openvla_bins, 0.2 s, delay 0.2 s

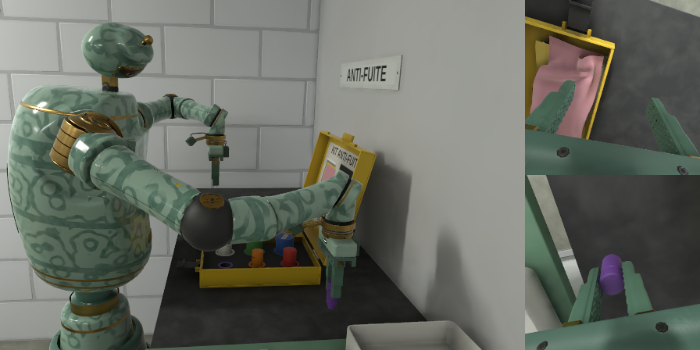R 150 239 846, -3 98 21, -13 -21 97, 23. L -162 13 1372, -3 98 22, -16 -22 96, 80. Base. Camera 1328, 2 -97 -22

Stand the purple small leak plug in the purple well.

108 118 138 128 128 128 46 128 128 128 128 128 128 186 128 128 128
